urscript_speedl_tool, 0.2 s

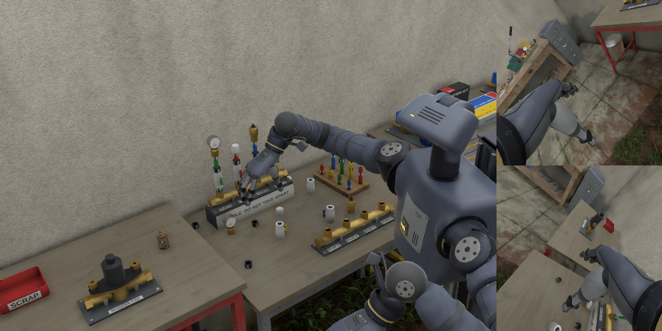R -25 899 1364, 0 100 -1, -86 0 -51, 96, tips 15 -12 123, 21 106 124, 4 106 125, -13 107 122, -28 104 102. L 122 889 737, 0 100 0, 98 0 19, 96, tips 15 12 123, 21 -106 124, 4 -106 125, -13 -107 122, -28 -104 102. Base. Camera 1173, -4 50 86, 100 8 0

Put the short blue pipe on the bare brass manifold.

speedl(in_tool([0.000, 0.000, 0.000, 0.00, 0.00, 0.00]), a=5) # right
rq_move(0) # right
set_thumb([0.000, 0.000, 0.000]) # right
set_index([0.000, 0.000, 0.000]) # right
set_middle([0.000, 0.000, 0.000]) # right
set_ring([0.000, 0.000, 0.000]) # right
set_little([0.000, 0.000, 0.000]) # right
speedl(in_tool([0.002, -0.002, 0.001, 0.00, 0.00, 0.00]), a=5) # left
rq_move(0) # left
set_thumb([0.000, 0.000, 0.000]) # left
set_index([0.000, 0.000, 0.000]) # left
set_middle([0.000, 0.000, 0.000]) # left
set_ring([0.000, 0.000, 0.000]) # left
set_little([0.000, 0.000, 0.000]) # left
set_base([0.000, 0.000, -0.40])
